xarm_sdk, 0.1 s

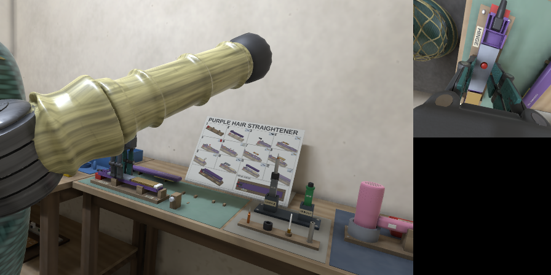R 578 99 61, 1 -1 -100, 100 8 0, 34. Base. Camera -101 -634 368, 85 50 -16, 52 -85 10
arm.set_servo_cartesian([578.2, 99.1, 60.9, 179.7, 0.5, 94.4])
arm.set_gripper_position(261)
base.move(0.0, 0.0, 0.0)

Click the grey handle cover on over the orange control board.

arm.set_servo_cartesian([578.3, 98.9, 44.9, 180.2, 0.2, 94.9])
arm.set_gripper_position(185)
